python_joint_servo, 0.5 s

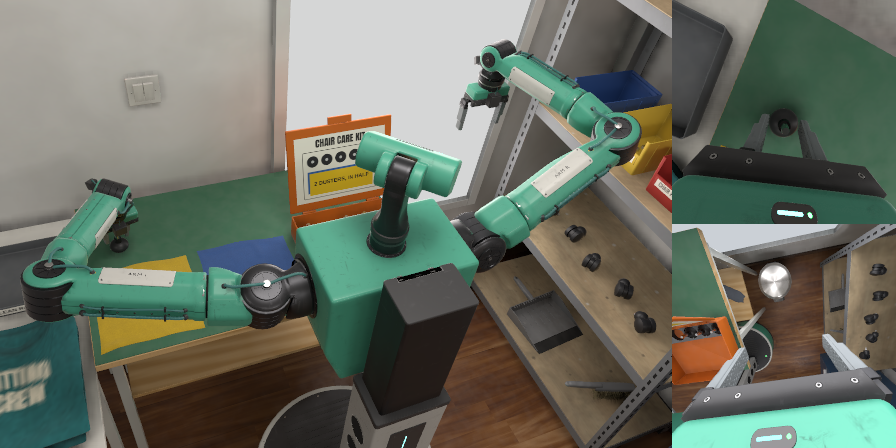R joints -9 117 18 101 118 -92 18, 478 -506 1160, 0 0 -100, 0 -100 0, 110. L joints 107 75 -120 101 -101 63 -136, 587 509 897, 29 7 -95, 25 -97 0, 44. Torso joints 600. Base. Camera -636 469 2137, 62 -32 -71, -37 -92 9
right.servo_j([-0.152, 2.048, 0.316, 1.759, 2.061, -1.611, 0.311])
right.gripper.move(0.110)
left.servo_j([1.868, 1.301, -2.093, 1.771, -1.756, 1.096, -2.369])
left.gripper.move(0.044)
torso.move(0.600)
base.move(0.000, 0.000, 0.000)

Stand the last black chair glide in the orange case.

left.servo_j([1.856, 1.295, -2.094, 1.763, -1.757, 1.086, -2.370])
left.gripper.move(0.000)
